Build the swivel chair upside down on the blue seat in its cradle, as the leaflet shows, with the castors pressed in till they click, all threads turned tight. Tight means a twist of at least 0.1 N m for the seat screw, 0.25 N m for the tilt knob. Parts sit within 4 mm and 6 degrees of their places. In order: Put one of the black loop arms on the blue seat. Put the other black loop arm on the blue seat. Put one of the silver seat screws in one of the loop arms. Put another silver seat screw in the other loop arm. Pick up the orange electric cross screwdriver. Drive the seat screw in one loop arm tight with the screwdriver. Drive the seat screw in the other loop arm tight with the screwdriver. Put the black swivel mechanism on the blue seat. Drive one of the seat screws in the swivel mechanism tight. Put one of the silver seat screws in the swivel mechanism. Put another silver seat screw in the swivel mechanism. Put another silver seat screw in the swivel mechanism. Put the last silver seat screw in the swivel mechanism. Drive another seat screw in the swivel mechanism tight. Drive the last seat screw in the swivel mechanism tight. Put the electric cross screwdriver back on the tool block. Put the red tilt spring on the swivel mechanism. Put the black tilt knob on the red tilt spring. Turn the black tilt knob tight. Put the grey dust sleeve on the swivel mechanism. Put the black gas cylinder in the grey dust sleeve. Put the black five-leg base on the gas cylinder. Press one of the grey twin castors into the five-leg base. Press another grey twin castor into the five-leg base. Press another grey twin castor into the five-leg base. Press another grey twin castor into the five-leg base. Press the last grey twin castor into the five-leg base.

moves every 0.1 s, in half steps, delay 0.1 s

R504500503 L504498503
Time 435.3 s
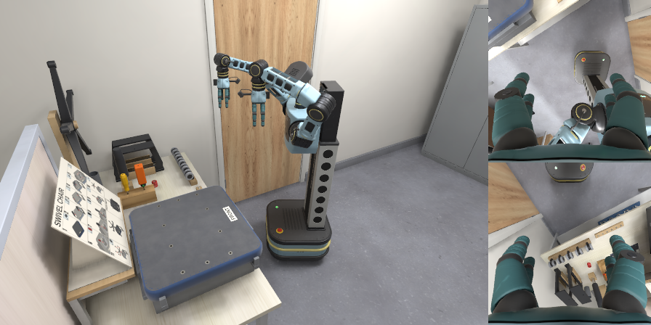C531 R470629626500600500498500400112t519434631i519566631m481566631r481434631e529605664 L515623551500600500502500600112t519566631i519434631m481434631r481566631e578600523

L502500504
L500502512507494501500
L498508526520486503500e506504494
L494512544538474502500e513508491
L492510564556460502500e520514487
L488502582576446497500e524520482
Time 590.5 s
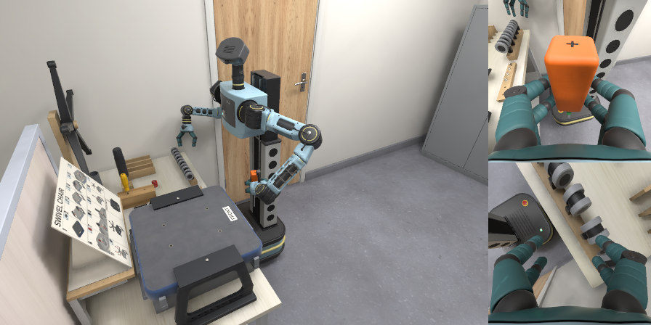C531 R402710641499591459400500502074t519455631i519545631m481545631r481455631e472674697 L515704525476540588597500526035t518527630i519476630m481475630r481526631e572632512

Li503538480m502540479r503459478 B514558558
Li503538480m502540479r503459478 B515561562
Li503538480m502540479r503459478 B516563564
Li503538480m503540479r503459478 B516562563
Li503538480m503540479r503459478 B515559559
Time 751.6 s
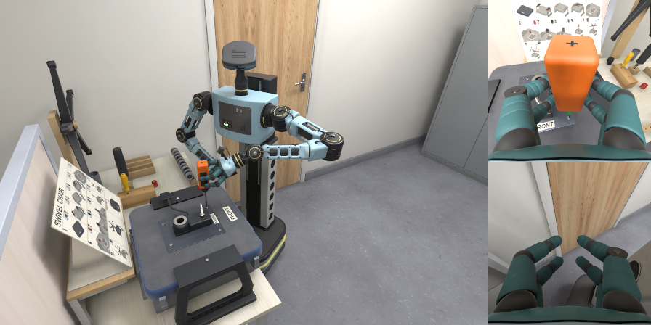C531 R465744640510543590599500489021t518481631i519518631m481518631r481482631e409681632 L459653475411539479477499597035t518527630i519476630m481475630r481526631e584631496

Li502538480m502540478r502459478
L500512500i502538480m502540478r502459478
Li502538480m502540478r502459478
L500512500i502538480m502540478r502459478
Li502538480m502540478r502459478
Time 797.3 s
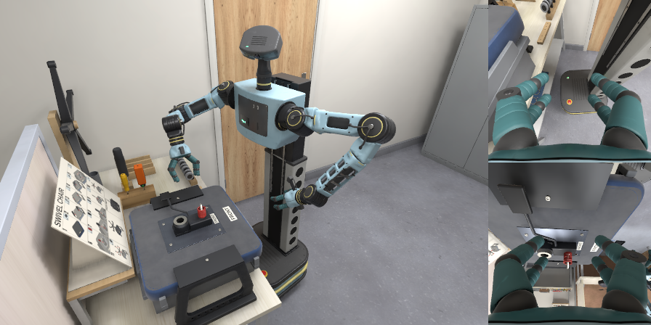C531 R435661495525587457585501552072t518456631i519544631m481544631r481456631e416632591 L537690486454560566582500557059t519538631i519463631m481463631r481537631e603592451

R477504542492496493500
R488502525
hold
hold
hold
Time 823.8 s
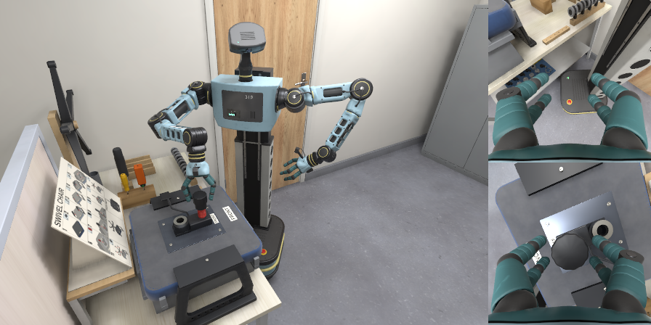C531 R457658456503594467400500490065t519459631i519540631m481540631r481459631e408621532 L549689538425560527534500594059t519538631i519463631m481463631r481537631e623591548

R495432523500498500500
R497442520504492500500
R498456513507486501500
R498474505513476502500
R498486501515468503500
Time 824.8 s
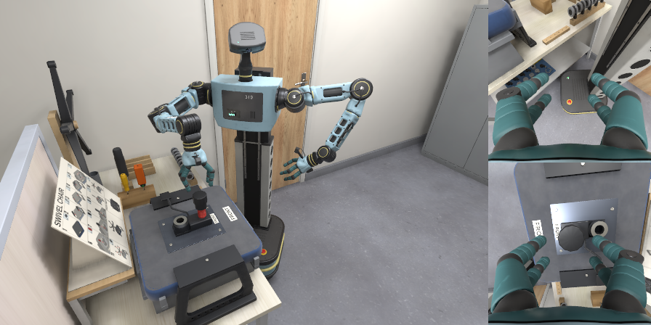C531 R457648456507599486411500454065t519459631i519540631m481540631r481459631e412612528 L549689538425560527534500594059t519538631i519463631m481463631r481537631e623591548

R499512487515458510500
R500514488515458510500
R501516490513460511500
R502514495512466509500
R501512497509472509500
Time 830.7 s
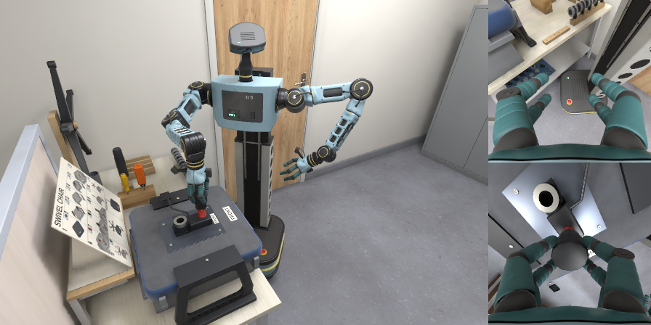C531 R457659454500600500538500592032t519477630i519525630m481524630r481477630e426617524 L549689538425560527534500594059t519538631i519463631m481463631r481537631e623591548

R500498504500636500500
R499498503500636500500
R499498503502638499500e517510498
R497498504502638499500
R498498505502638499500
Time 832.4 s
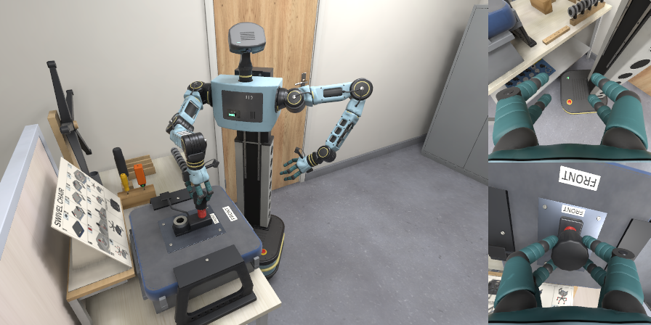C531 R457659454500600500562500422032t519476630i519525630m481524630r481477630e430622524 L549689538425560527534500594059t519538631i519463631m481463631r481537631e623591548

Rt500498500i500502500m500502500r500498500
Rt500496500i500504500m500504500r500496500
Rt500494500i500504500m500505500r500494500
Rt499494500i500505500m500506500r500493500
R499498503500488500500i500503500r500493500
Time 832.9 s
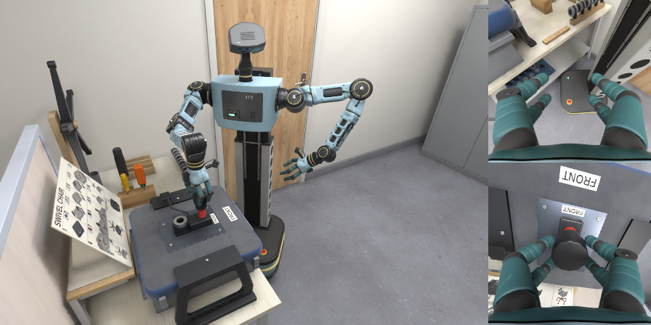C531 R457660454500600500563500422046t519469630i519531631m481531630r481470630e430622524 L549689539425560527534500594059t519538631i519463631m481463631r481537631e623591548

R497498504499466498500t499498501m500502501r500497501
R497500504499434498500e499500498
R497500504500402500500
R499498503500378500500
R499498503500366500500
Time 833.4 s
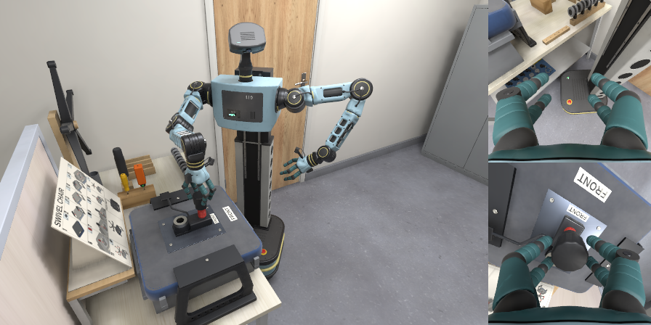C531 R457660454500600500592500460048t518468631i519532631m481532631r481468631e429622524 L549689539425560527534500594059t519538631i519463631m481463631r481537631e623591548

R499498503500360500500
R497498504500360500500
R497498504500358500500
R497500504500358500500
R499500503498358501500
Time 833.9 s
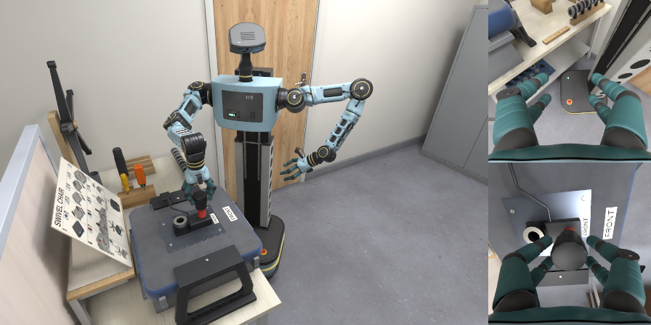C531 R457660454500600500583500556048t518468631i519532631m481532631r481468631e427619524 L549689538425560527534500594059t519538631i519463631m481463631r481537631e623591548

R499498503497360499500
R499498503499360498500e498496501
R497498504500360500500
R497498504500358500500
R499498503498358501500
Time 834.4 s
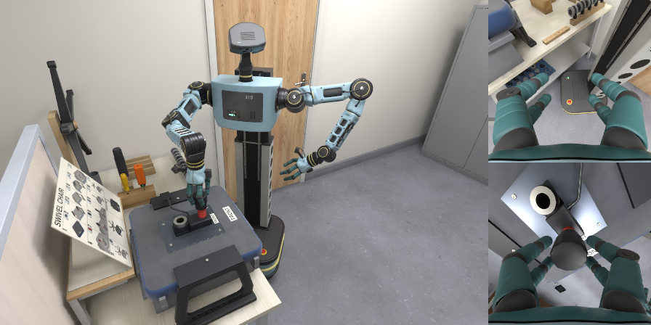C531 R457660454500600500487500599048t518468631i519532631m481532631r481468631e426617524 L549689538425560527534500594059t519538631i519463631m481463631r481537631e623591548

R499498503498358501500
R499498503500358500500
R497498504500358500500
R497498504499360498500
R499500503499360498500
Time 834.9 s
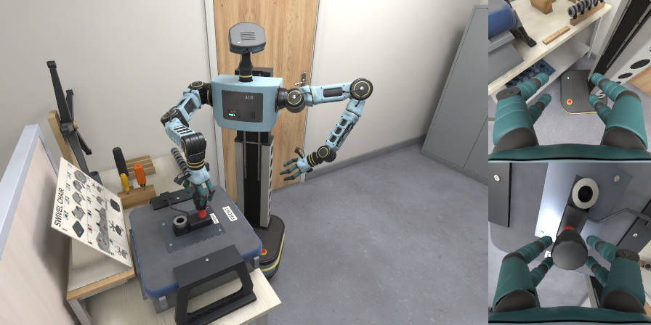C531 R457659454500600500409500542048t518468631i519532631m481532631r481468631e425614524 L549689538425560527534500594059t519538631i519463631m481463631r481537631e623591548

R499500503499358498500
R498498501500358500500
R496498502498358501500
R497498504500360500500
R497500504499360498500e500502500
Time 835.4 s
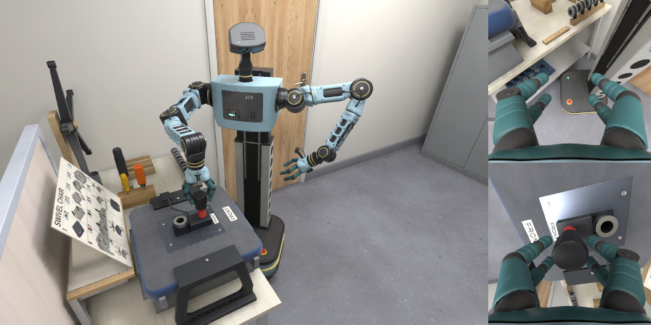C531 R457660454500600500411500454048t518468631i519532631m481532631r481468631e424612523 L549689538425560527534500594059t519538631i519463631m481463631r481537631e623591548

R499498503499358498500
R499498503499358498500
R499498503500358500500
R499498503500358500500
R499500503498382501500
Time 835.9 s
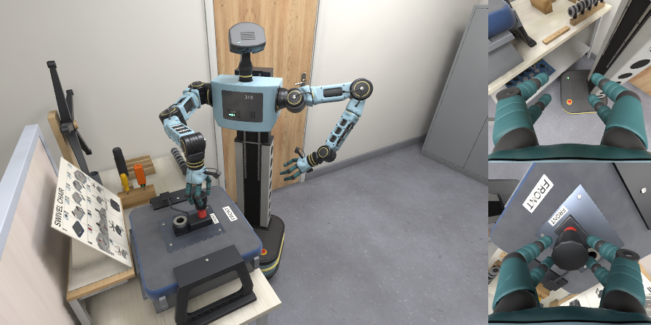C531 R457659454500600500501500400048t518468631i519532631m481532631r481468631e424612523 L549689538425560527534500594059t519538631i519463631m481463631r481537631e623591548

R499500503500426500500
R497500504500466500500
hold
hold
hold
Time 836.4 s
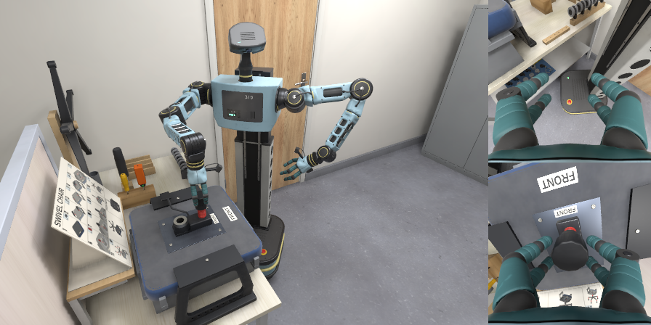C531 R457660454500600500524500403048t518468631i519532631m481532631r481468631e424611523 L549689538425560527534500594059t519538631i519463631m481463631r481537631e623591548

R499498503t500506500i500494501m500494500r500506500
Rt500503500i500496500m500495499r500505499
Rt500512497i500481496m500481495r500519495
Rt500505500i500495500m500495500r500505500
Rt500504500i500501500m500501500r500499500
Rt500508498i500486496m500485496r500515496
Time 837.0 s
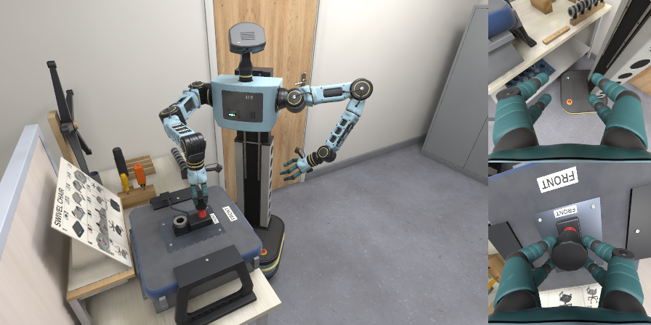C531 R457659454500600500524500403035t518474631i519526631m481527631r481473631e424611523 L549689538425560527534500594059t519538631i519463631m481463631r481537631e623591548

Rt500519493i500469487m500469487r500531487
Rt500519493i500467486m500467486r500532487
Ri500469487m500469487
hold
Rr500530487
hold
R497498504500504500500
R497498504500522500500
R497498504500548500500
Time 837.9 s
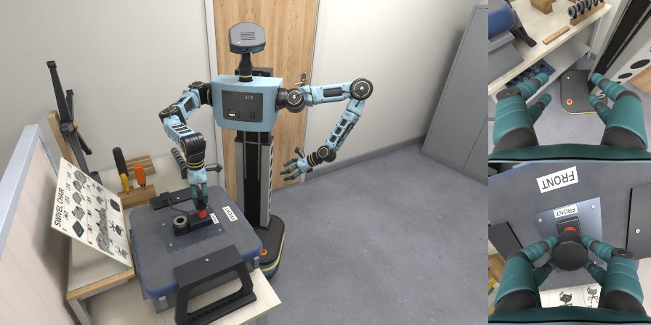C531 R457660454500600500521500402031t519477630i519524630m481524630r481476630e424611523 L549689538425560527534500594059t519538631i519463631m481463631r481537631e623591548

R499498503500582500500
R499498503500612500500
R497498504500630500500t500520492i500466484m500466484r500534484
R498498505500638500500t500523491i500462481m500462481r500538481
R498498505500640500500t499526488i500459477m500459477r500541477
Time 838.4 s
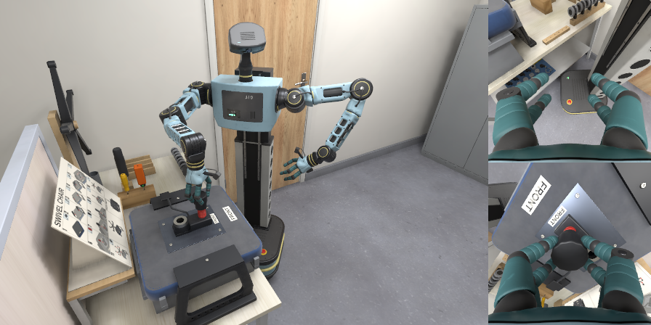C531 R457660454500600500449500414030t519477630i519524630m481524630r481476630e424612523 L549689538425560527534500594059t519538631i519463631m481463631r481537631e623591548

R498498505500642500500t499525489e504510500
R498498505500642500500
R498498505500642500500
R498498505499642498500
R498498505500642500500
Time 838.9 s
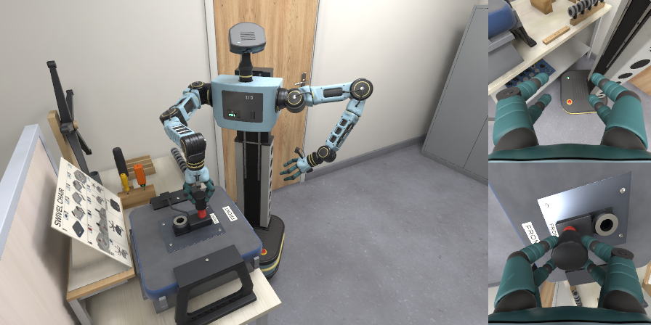C531 R457660454500600500400500498030t519477630i519524630m481524630r481476630e424613524 L549689538425560527534500594059t519538631i519463631m481463631r481537631e623591548

R498498505500642500500
R500498504500642500500e511512499
R500496504500642500500
R500496504500642500500
R500496504500640500500
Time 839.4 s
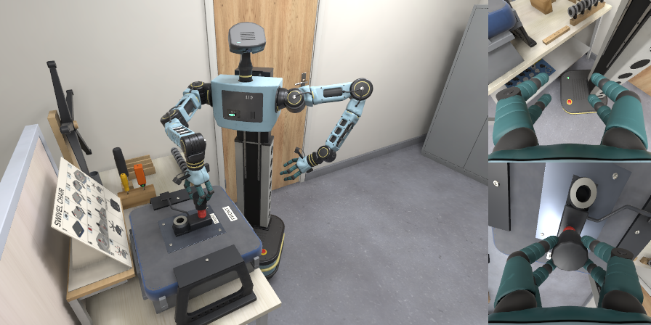C531 R457660454500600500454500589030t519477630i519523630m481524630r481476630e425616524 L549689538425560527534500594059t519538631i519463631m481463631r481537631e623591548

R500496504500640500500
R500496504500642500500
R500496504500642500500
R500496504500642500500
R500496504500642500500e512514500
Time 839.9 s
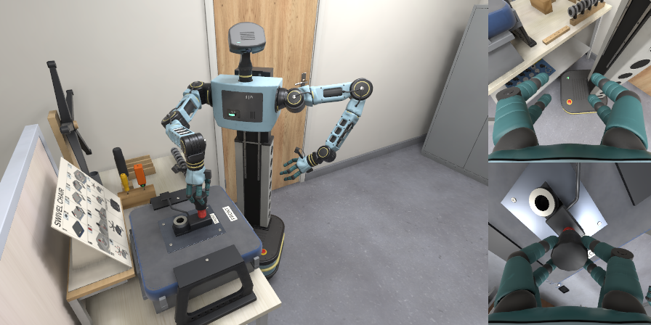C531 R457660454500600500550500587030t519477630i519523630m481524630r481476630e426617524 L549689538425560527534500594059t519538631i519463631m481463631r481537631e623591548

R500496504500642500500
R500496504500642500500
R500496504500640500500
R500496504500640500500
R500496504500642500500
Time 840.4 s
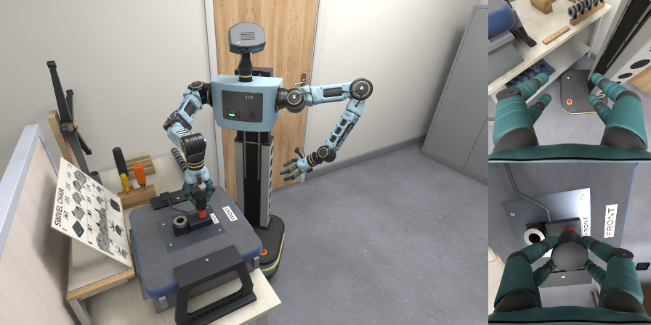C531 R457660454500600500600500504030t519477630i519523630m481524630r481476630e428620524 L549689538425560527534500594059t519538631i519463631m481463631r481537631e623591548

R499496503500642500500
R499496503500642500500
R499496503500634500500e516512500
R499496503500596500500
R499496503500554500500
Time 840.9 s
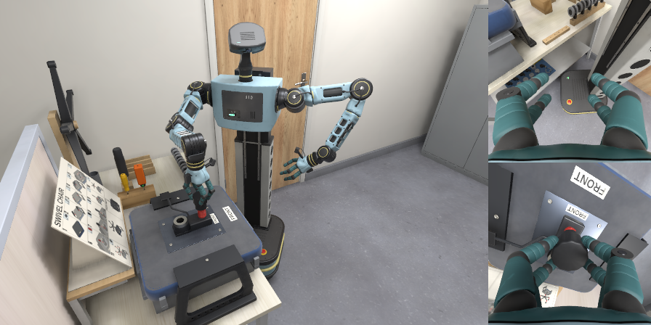C531 R457660454500600500567500425030t519477630i519523630m481524630r481476630e430622524 L549689538425560527534500594059t519538631i519463631m481463631r481537631e623591548

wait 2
Rt499519493i501466484m501466484r501534484
Rt499518494i501468485m501468485r501532485
Rt499509497i501483494m501483494r501517494
R497498504t500501500i500499500m500499500r500501500
Rt500498500i500502500m500502500r500498500
Rt500497500i500504500m500504500r500497500
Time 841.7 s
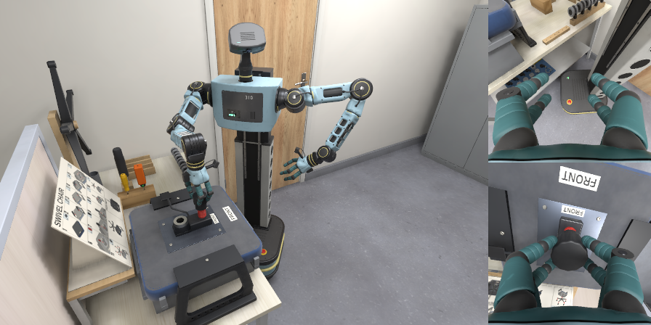C531 R457660454500600500563500422035t519475630i519526631m481526631r481474631e430623524 L549689538425560527534500594059t519538631i519463631m481463631r481537631e623591548

Rt500495500i500506500m500505500r500495500
Rt500493500i500507500m500506500r500494500
R499500503500488500500t500495500i500505500
R499500503499466498500t500498500i500502500m500502500r500498500
R499500503499434498500t499500501
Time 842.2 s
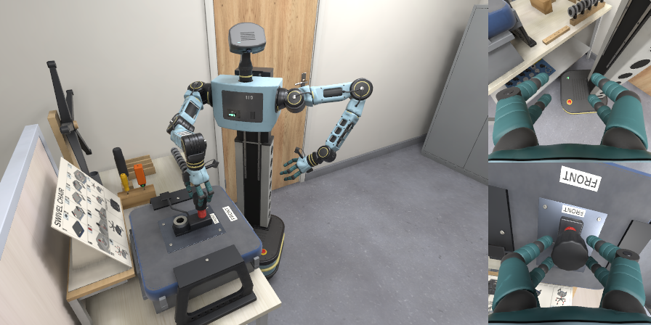C531 R457660454500600500570500429048t519468630i519532631m481532631r481468630e430623524 L549689538425560527534500594059t519538631i519463631m481463631r481537631e623591548

R499498503500402500500
R499498503500378500500
R499498503500366500500
R497498504500360500500
R497498504500360500500
